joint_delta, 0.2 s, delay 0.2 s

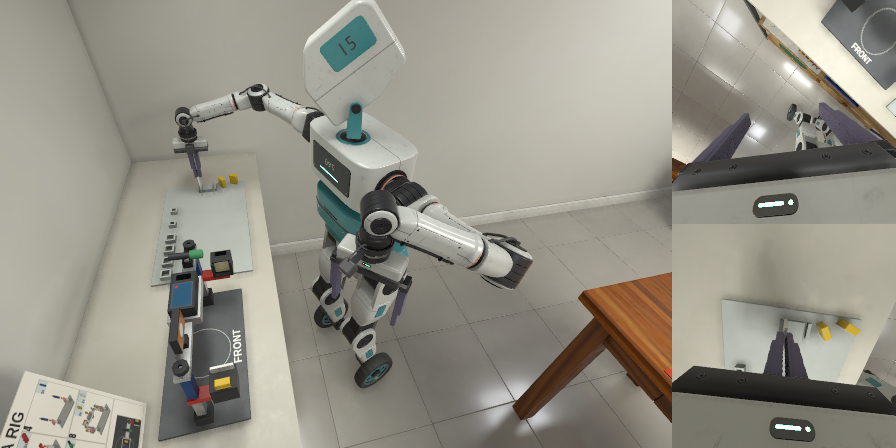R joints 107 78 -121 65 -80 78 -86, 412 -634 98, 1 1 -100, -95 32 0, 5. L joints 167 79 -134 111 -66 116 -119, 315 416 348, 0 0 -100, 48 -88 0, 128. Torso joints 398. Base. Camera 635 752 989, -42 -61 -67, -84 54 4

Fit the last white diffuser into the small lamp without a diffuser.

R590512559572448636527495 B500500500
